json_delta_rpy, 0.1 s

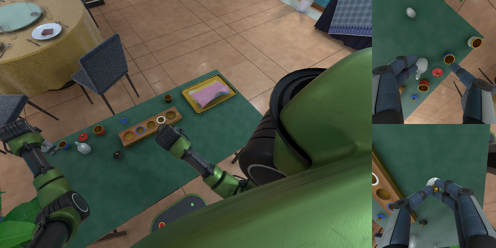R 414 -132 127, 0 -1 -100, -98 21 0, 0, tips 0 -9 144, 12 9 147, -12 4 145. L 689 356 159, 0 0 -100, 89 45 0, 65, tips 0 41 146, 12 -41 146, -12 -40 147. Base. Head -32 60. Camera 90 -32 902, 42 -27 -87, -53 -85 0

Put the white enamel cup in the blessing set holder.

{"left": {"grip": 0.52}, "base": {"forward": 0.5, "left": 9.9, "turn_left": -0.1}}
